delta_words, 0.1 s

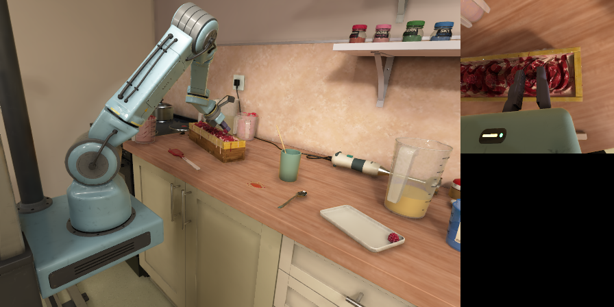R -1 234 1067, 60 69 41, 57 -1 -82, 20. Base. Camera 1269, 2 31 95, 100 -5 0

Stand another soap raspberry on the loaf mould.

R down 4 close 5 B500500500
